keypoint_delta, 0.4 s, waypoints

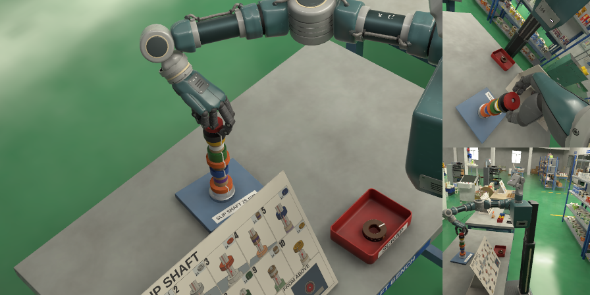R -113 1135 1131, 0 100 -2, 85 -1 -52, 47, tips 15 16 124, 23 78 126, 6 78 125, -10 41 66, -21 40 59. Base. Camera 1396, -6 73 68, 100 8 0

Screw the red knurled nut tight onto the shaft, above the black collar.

R499500500534499479467500528t502532492i499483497m499484496r500500497l500500498 B500500500
